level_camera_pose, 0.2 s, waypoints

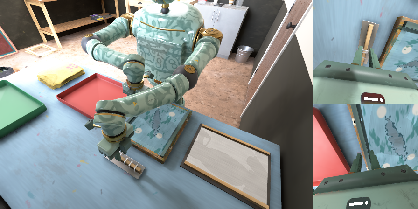R -74 480 494, 0 100 0, 86 0 -51, 24. L -112 491 261, -1 100 1, 52 0 86, 20. Base. Camera 1349, 2 68 73, 100 -3 0
R481620374500600500586500449024 L472623315499600501552500586020 B500500500

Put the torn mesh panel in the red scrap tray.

R481625374500600500586500449024 L472626315499600501550500586000
